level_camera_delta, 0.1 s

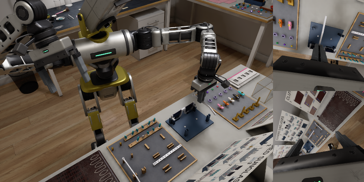R -217 366 459, 31 90 -32, -94 34 6, 110. L 259 653 664, 0 100 -1, -82 -1 -57, 3. Base. Camera 799, -3 66 75, 100 5 0

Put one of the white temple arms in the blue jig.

R500500500 L520510515500500500497 B500500500
